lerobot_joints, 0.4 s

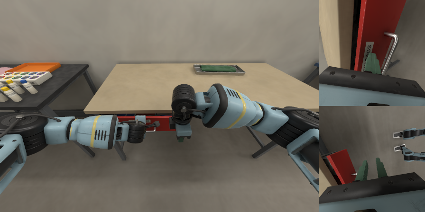R joints 105 25 -79 109 -101 103 170, 451 -91 883, 1 -9 -100, -100 -1 -1, 24. L joints 105 26 -107 102 22 -70 8, 596 93 785, 73 0 -68, -68 1 -73, 0. Torso joints 384. Base. Head 0 43. Camera 205 0 1292, 73 0 -68, 0 -100 0
{"right_j1.pos": 105.4, "right_j2.pos": 25.5, "right_j3.pos": -79.0, "right_j4.pos": 108.7, "right_j5.pos": -101.1, "right_j6.pos": 103.5, "right_j7.pos": 170.4, "right_grip.pos": 22, "left_j1.pos": 105.3, "left_j2.pos": 26.3, "left_j3.pos": -106.6, "left_j4.pos": 102.4, "left_j5.pos": 22.4, "left_j6.pos": -70.4, "left_j7.pos": 7.8, "left_grip.pos": 0, "t1.pos": 383.9, "forward.pos": 0.0, "left.pos": 0.0, "turn_left.pos": 0.0, "pan.pos": 0.0, "tilt.pos": 43.1}

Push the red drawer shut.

{"right_j1.pos": 105.4, "right_j2.pos": 25.5, "right_j3.pos": -79.1, "right_j4.pos": 108.6, "right_j5.pos": -101.1, "right_j6.pos": 103.5, "right_j7.pos": 170.4, "right_grip.pos": 22, "left_j1.pos": 105.0, "left_j2.pos": 25.1, "left_j3.pos": -105.7, "left_j4.pos": 96.2, "left_j5.pos": 22.4, "left_j6.pos": -66.6, "left_j7.pos": 5.8, "left_grip.pos": 0, "t1.pos": 383.8, "forward.pos": 0.0, "left.pos": 0.0, "turn_left.pos": 0.0, "pan.pos": 0.0, "tilt.pos": 43.2}
